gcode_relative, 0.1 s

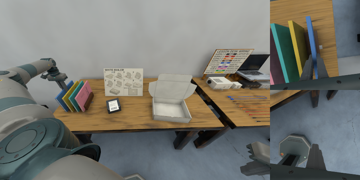R 427 -296 218, 0 0 -100, 1 -100 0, 0. L 312 919 174, 0 0 -100, -56 83 0, 12. Base. Head 33 40. Camera 126 49 708, 64 41 -65, 54 -84 0

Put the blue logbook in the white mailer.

T2 G91 G1 X-8.4 Y-6.3 Z17.6 A0.0 B0.0 C0.0 S0.0
